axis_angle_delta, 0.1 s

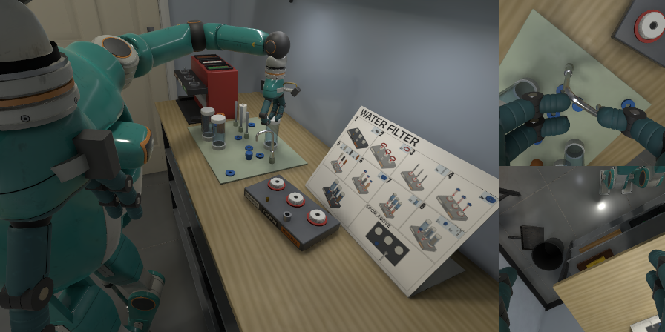R 260 -319 350, 0 0 -100, 0 100 0, 126, tips 0 -75 146, 12 74 147, -12 74 147. L 455 369 177, 1 -1 -100, -48 -88 0, 23, tips 0 22 129, 12 -18 130, -12 -18 130. Base. Camera 398 -478 571, -1 83 -56, 100 4 5

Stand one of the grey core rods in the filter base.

right position: 0.0 0.0 0.0; rotation: -0.99 0.12 0.02 0.1
left position: -2.1 5.6 0.0; rotation: 0.13 0.07 0.99 3.5; gripper: 2.0; thumb: 0.0 -0.3 0.0; index: 0.0 0.1 0.0; middle: 0.0 0.2 0.0
